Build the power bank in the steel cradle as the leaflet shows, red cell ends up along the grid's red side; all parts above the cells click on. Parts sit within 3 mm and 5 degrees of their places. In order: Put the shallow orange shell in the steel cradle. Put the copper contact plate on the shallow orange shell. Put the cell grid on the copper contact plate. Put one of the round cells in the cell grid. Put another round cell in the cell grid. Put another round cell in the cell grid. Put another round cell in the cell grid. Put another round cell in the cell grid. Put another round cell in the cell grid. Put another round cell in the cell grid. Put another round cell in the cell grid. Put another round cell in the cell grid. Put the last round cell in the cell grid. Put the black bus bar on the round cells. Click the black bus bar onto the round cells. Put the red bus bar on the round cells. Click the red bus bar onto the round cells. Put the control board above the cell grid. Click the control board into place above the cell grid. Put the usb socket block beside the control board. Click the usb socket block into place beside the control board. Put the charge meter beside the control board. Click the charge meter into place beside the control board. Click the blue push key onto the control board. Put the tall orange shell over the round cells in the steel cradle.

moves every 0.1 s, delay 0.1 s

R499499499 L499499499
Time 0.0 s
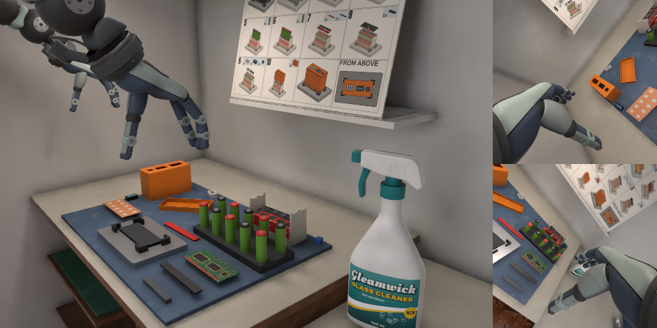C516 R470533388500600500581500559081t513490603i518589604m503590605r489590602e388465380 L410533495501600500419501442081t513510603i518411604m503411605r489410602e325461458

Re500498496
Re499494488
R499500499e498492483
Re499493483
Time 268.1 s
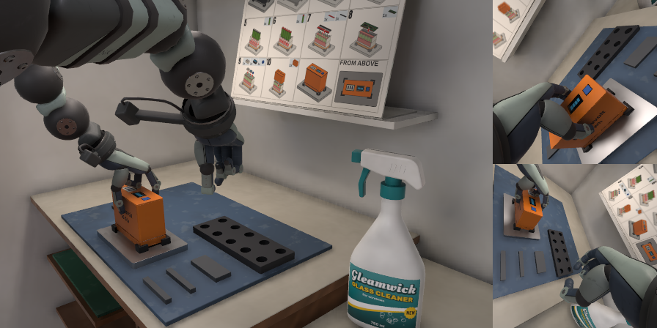C516 R487550390500600500525500597011t515523590i515557592m505536562r492534555e464493300 L446571436504600500422503438047t513491604i520432605m506432605r492464546e385479450

L498516500
L498516501
hold
hold
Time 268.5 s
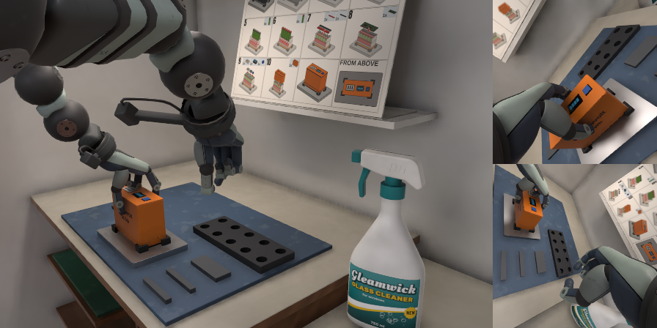C516 R487550390500600500525500597011t515523590i515557592m505536562r492534555e465493300 L446572436504600501422504438047t513491604i520432605m506432605r492464546e386480450

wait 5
L497511500
L497506500
L498502500
R499499501 L497500500t501482498i499508499m500507499
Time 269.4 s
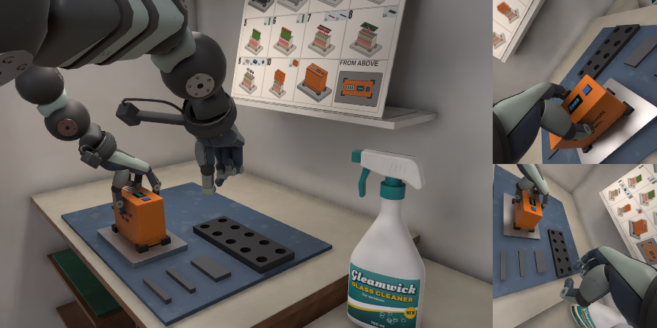C516 R487550390500600500525500597011t515523590i515557592m505536562r492534555e465493300 L446571436503600500422502438047t513491604i520432605m506432605r492464546e385480450

L497499500t500494500i500503500m500502500
Lt500501500i500499500m500500499
Lm500499500
Lt500501500i500499500
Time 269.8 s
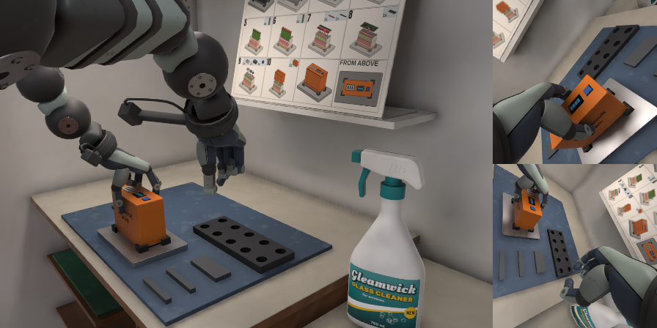C516 R488550390500600500525500597011t515523590i515557592m505536562r492534555e464493300 L446571436502600500422502438051t513493604i520430605m506430605r492464546e385480450

Lm500499500
Lt500502500i500498500m500498500
L498497500t500504500i500496500m500496500
L498492500i500496500
L499481500t500502500i500498500m500498500r500501502
L497472502r500501504
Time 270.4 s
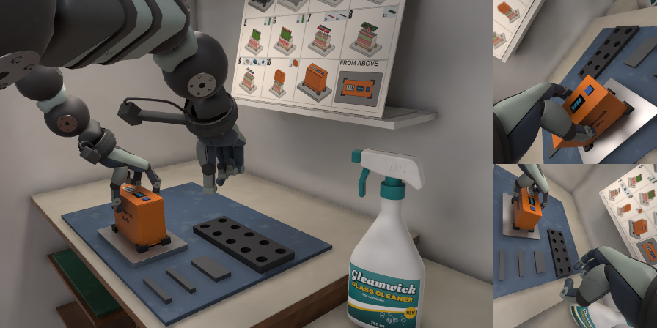C516 R488550390500600500525500597011t515523590i515557592m505536562r492534555e464493300 L445569436502600499422501438058t513497604i520426605m506426605r492464546e382477450

L485469508t500499500r500501505
L473470513t499501500i500498500m500498500r500500505
L471477514i500497500m500497500r500501505
L476487512r500501504
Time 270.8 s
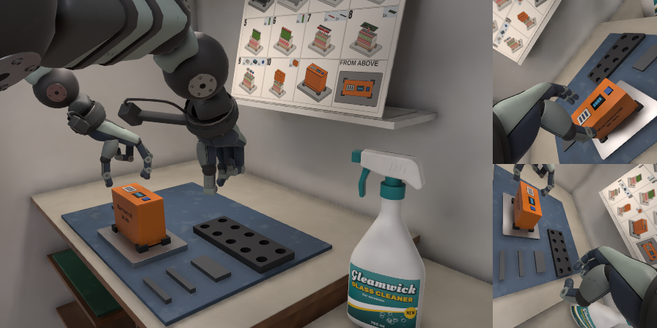C516 R487550390500600500525500597011t515523590i515557592m505536562r492534555e464493300 L438556440503600500422502438059t513497604i520425605m506425605r492465552e366472454

L487495507t500501500
L496499502
hold
hold
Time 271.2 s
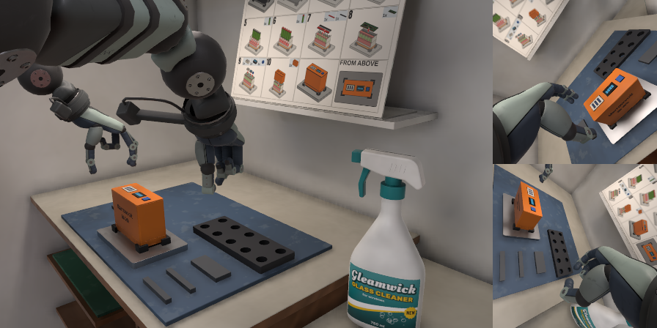C516 R487550390500600500525500597011t515523590i515557592m505536562r492534555e464493300 L434553443503600500422502438062t513498604i520423605m506424605r492466555e362472456

hold
hold
hold
hold
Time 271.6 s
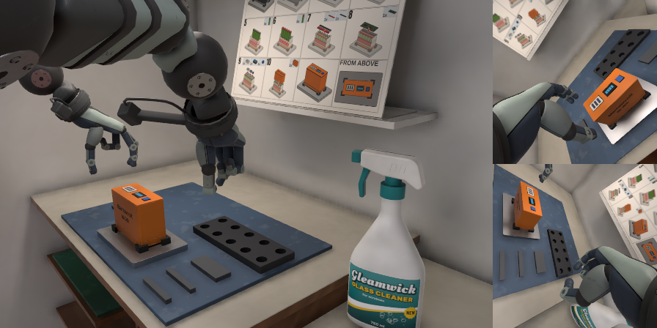C516 R487550390500600500525500597011t515523590i515557592m505536562r492534555e464493300 L434553443503600500422502438062t513498604i520423605m506423605r492466555e363472455

hold
hold
hold
hold
